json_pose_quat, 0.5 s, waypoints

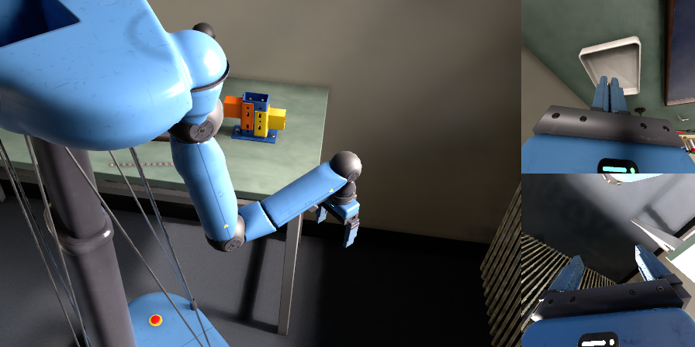R 431 -311 102, 0 0 -100, 0 100 0, 94. L 539 540 59, -8 30 -95, -97 -24 0, 7. Base. Camera -362 -952 1237, 46 56 -69, 79 -62 3
{"right": {"position": [0.431, -0.311, 0.102], "rotation": [0.000, 0.000, -1.000, 0.000], "gripper": 0.094}, "left": {"position": [0.539, 0.540, 0.059], "rotation": [0.095, -0.778, 0.608, 0.123], "gripper": 0.007}, "base": [0.000, 0.000, 0.000]}

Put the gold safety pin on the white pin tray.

{"left": {"position": [0.536, 0.530, 0.026], "rotation": [0.095, -0.778, 0.608, 0.124], "gripper": 0.000}, "base": [0.000, 0.000, -0.001]}
